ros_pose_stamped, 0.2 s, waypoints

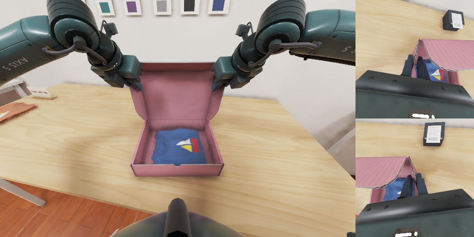R 496 -135 1028, 63 16 -76, 25 -97 0, 13. L 494 139 1031, 63 -14 -77, -22 -98 0, 13. Base. Head 0 38. Camera 116 0 1191, 79 0 -62, 0 -100 0
right_pose: {position: {x: 0.4958, y: -0.1349, z: 1.0285}, orientation: {x: -0.931, y: -0.115, z: -0.342, w: 0.045}}
right_gripper: {position: 0.0131}
left_pose: {position: {x: 0.4943, y: 0.1386, z: 1.0313}, orientation: {x: 0.934, y: -0.103, z: 0.340, w: 0.038}}
left_gripper: {position: 0.0132}
base: {forward: 0.0000, left: 0.0000, turn_left: 0.000}
head: {pan: -0.001, tilt: 0.663}

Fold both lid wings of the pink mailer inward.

right_pose: {position: {x: 0.4938, y: -0.1276, z: 1.0286}, orientation: {x: -0.935, y: -0.084, z: -0.343, w: 0.029}}
right_gripper: {position: 0.0123}
left_pose: {position: {x: 0.4923, y: 0.1314, z: 1.0315}, orientation: {x: 0.938, y: -0.075, z: 0.337, w: 0.028}}
left_gripper: {position: 0.0124}
base: {forward: 0.0002, left: -0.0006, turn_left: 0.001}
head: {pan: -0.001, tilt: 0.666}
